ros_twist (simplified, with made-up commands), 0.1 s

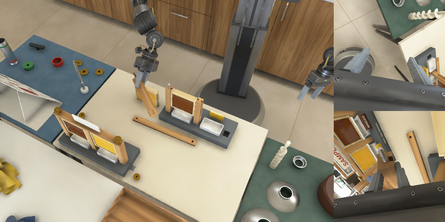R 628 -429 223, 62 -17 -76, -67 37 -64, 26. L 471 296 189, 33 -19 -93, 58 -73 36, 86. Base. Camera 1404 -72 1210, -55 -17 -82, -28 96 -1

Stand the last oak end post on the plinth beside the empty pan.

right_twist: {linear: {x: 0.085, y: 0.200, z: 0.136}, angular: {x: -0.75, y: 0.11, z: 0.76}}
right_gripper: {position: 0.000}
left_twist: {linear: {x: 0.000, y: 0.000, z: 0.000}, angular: {x: 0.00, y: 0.00, z: 0.00}}
left_gripper: {position: 0.086}
cmd_vel: {linear: {x: 0.000, y: 0.000}, angular: {z: 0.00}}
